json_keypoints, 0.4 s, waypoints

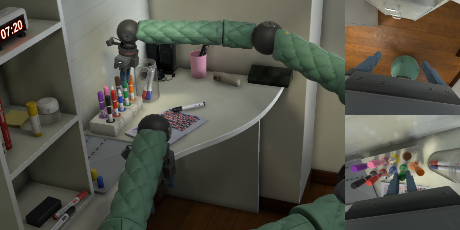R 1050 -351 903, 20 1 -98, 7 -100 0, 18. L 613 187 865, 0 0 -100, 0 -100 0, 110. Base. Camera 9 1191 1768, 42 -77 -49, -89 -45 -7
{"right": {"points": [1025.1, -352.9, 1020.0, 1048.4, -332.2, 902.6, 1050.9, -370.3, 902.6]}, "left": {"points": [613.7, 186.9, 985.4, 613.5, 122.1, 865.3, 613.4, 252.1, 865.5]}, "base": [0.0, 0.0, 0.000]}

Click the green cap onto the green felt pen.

{"right": {"points": [1024.9, -351.6, 999.3, 1049.0, -339.9, 881.9, 1050.4, -360.0, 881.9]}, "left": {"points": [612.6, 187.2, 986.2, 612.4, 122.4, 866.1, 612.3, 252.4, 866.3]}}
